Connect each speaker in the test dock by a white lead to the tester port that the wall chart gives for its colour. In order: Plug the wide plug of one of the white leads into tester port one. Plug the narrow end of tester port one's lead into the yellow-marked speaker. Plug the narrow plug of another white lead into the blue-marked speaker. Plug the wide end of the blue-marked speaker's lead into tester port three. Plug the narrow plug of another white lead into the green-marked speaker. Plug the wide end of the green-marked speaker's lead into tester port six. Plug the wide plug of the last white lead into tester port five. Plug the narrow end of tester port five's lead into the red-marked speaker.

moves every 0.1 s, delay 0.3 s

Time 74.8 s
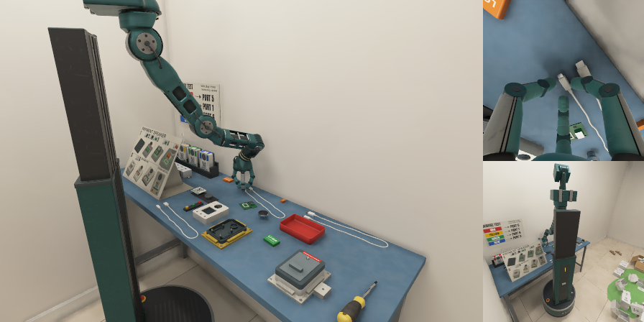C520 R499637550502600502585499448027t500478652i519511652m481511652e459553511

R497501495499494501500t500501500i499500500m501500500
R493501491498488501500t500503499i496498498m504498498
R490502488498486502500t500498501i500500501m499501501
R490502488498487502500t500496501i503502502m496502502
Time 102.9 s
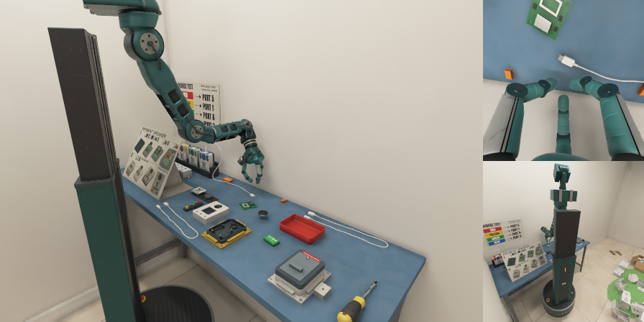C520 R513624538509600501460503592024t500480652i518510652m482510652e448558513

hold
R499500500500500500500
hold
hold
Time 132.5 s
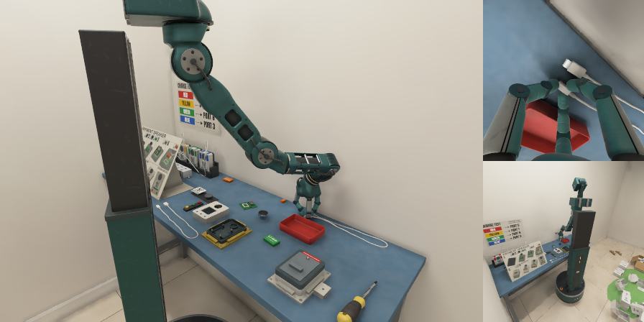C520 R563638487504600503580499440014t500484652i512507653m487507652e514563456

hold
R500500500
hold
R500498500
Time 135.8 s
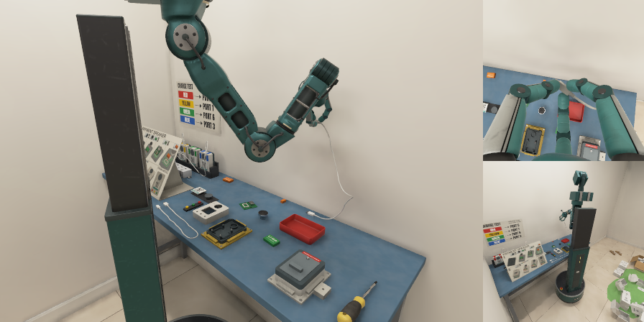C520 R564540488530580552545536419013t500485651i512507653m487507652e513552443

R506443516501504507500
R506442516500505507500
R504436509
R500430501501501501500
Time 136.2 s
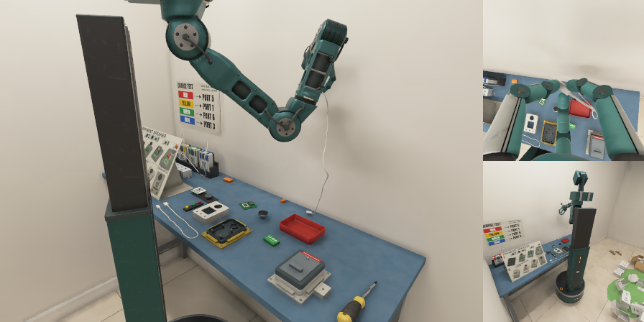C520 R565514492524580555538544419013t500485651i512507653m487507652e530536445

R497435493
R497445488501501500500
R496460485501501500500
R496473483502501500500
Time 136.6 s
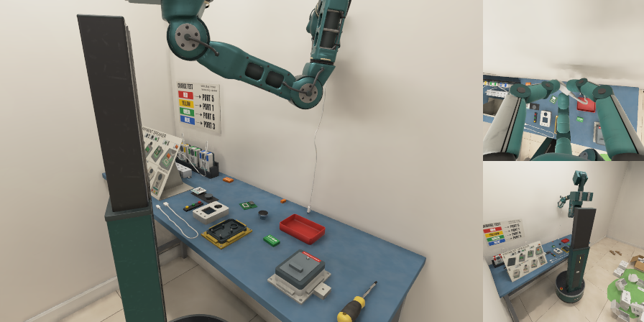C520 R566487496521582554532547417013t500485651i512507653m487507652e544512448

R496486480502501499500
R495496476502501500500
R493500471502502500500
R492500467502502500500
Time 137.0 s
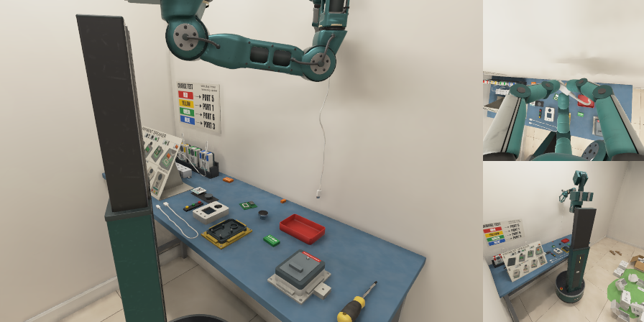C520 R565469490521581555531548418013t500485651i512507653m487507652e548496443

R491499463503501500500
R491499461503501501500
R491499459503502501500
R490499458503502501500
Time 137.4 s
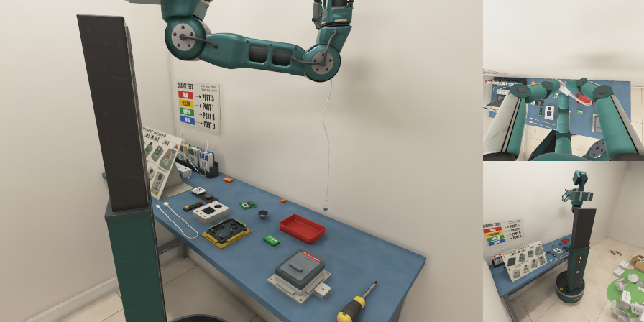C520 R562467478523579557529550418013t500485651i512507653m487507652e548496431

R490500459502502500500
R490499460502502500500
R491499463502502501500
R492500467502501501500
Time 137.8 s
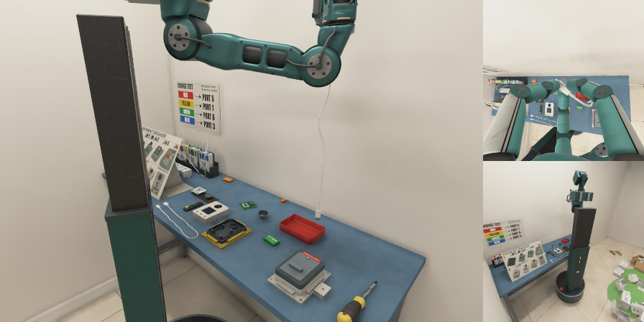C520 R558467461524576560526554420013t500485651i512507653m487507652e543498414

R493500471502501500500
R494500474502501500500
R495499478502501500500
R496499481501501501500
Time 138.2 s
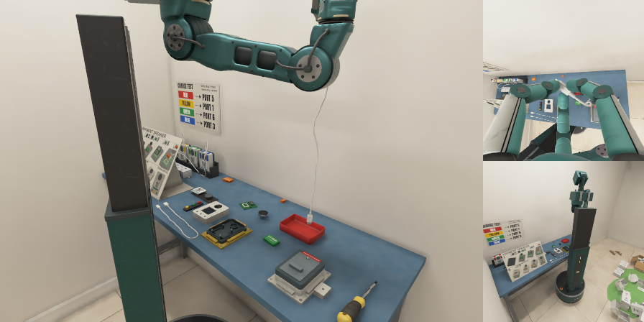C520 R554466445525574562524557422013t500485651i512507653m487507652e536499399

R497500485
R497500489500501500500
R498500493
R499500496
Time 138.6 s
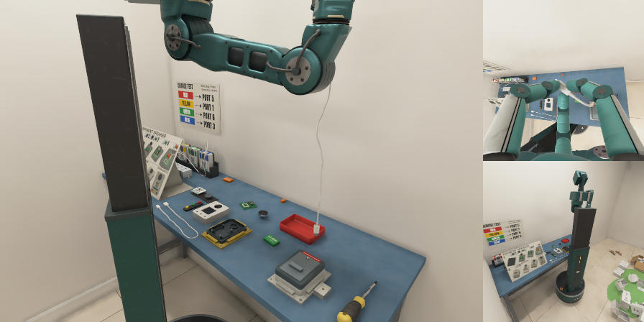C520 R552466434526572564523560423013t500485651i512507653m487507652e531500392

hold
hold
R500500500
hold
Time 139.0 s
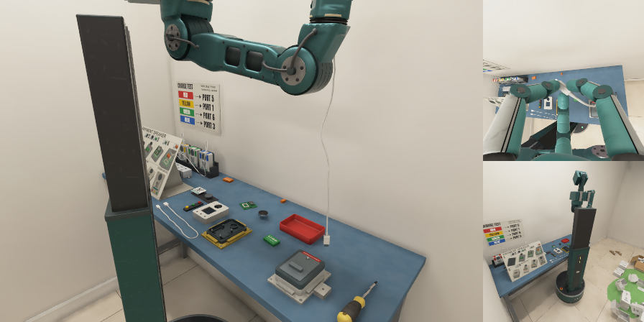C520 R551466431527572564522560423013t500485651i512507653m487507652e529500389

hold
B494500504
B484500512
R497499500501500500500 B473499522
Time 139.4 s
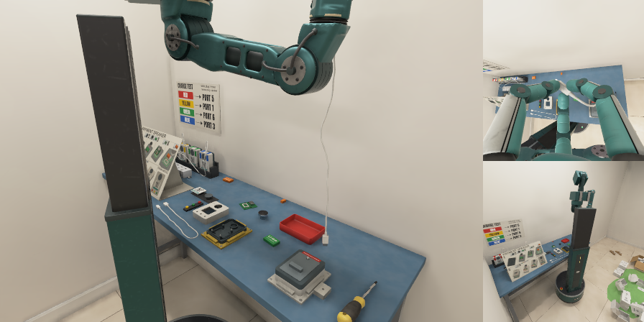C520 R551466431527572564522560423013t500485651i512507653m487507652e529500389

B463499530
B453498536
R495498499 B445498542
B439497547
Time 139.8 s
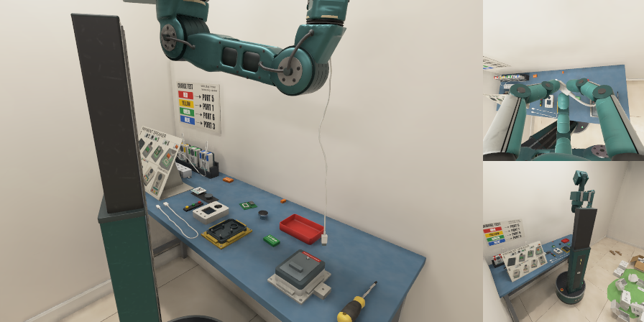C520 R547467433524572565524560424013t500485651i512507653m487507652e524500390

B435497550
B433497551
B432497551
B434497551
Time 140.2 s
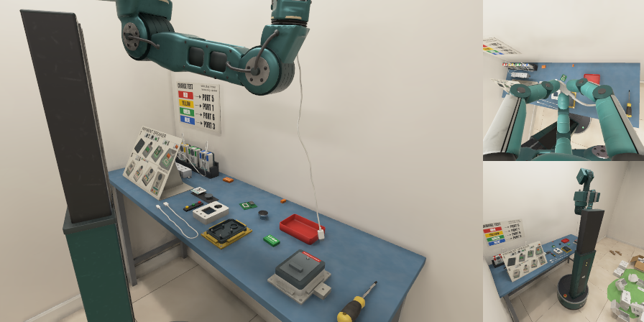C520 R524466436516572567533560428013t500485651i512507653m487507652e509500391

B437497549
B443497544
B449498539
B458498531
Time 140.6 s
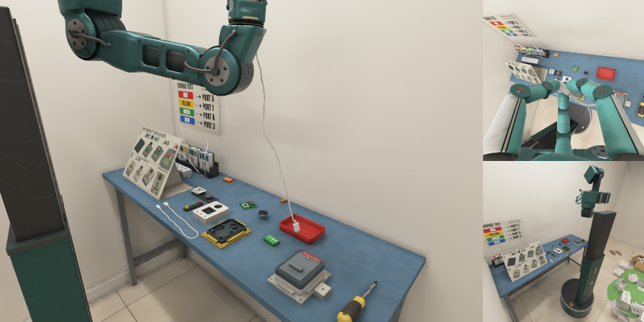C520 R496466437506572569544560434013t500485651i512507653m487507652e488500390

B468499524
B480499515
R504501502 B491499506
B502499505
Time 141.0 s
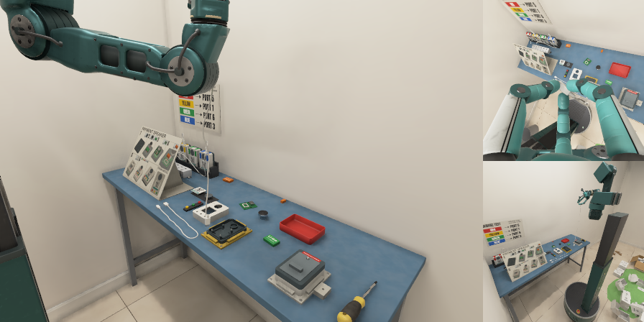C520 R475466434498572570552560440013t500485651i512507653m487507652e473500387

B514500511
B525500522
R503501505 B535501532
R502501506 B545501541
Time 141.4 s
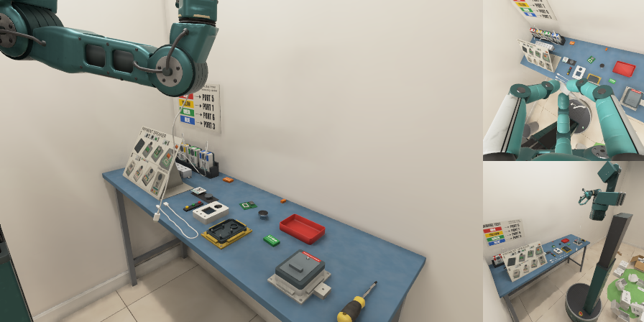C520 R470466433496572570554560441013t500485651i512507653m487507652e469500386

B553502547
B559503551
B564503555
B568504556
